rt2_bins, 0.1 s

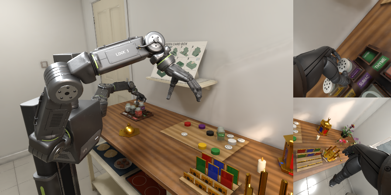R 567 -107 1299, 0 0 -100, 100 0 0, 81, tips 13 -10 103, 18 89 104, 3 90 105, -11 90 102, -24 88 86. L 156 828 952, 0 0 -100, -76 -65 0, 22, tips 13 -15 90, 14 -63 91, 6 -37 56, -8 -35 50, -18 -34 45. Base. Camera 597 -741 1491, -23 93 -29, 97 22 -5

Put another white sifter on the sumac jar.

0 128 128 128 128 128 128 0 128 128 128 128 128 128 128 128 128 128 128 128 128 128 128 128 128 127 128 128 128 231 128 128 128 128 128 128 128 128 128 128 128 128 128 128 128 128 128 128
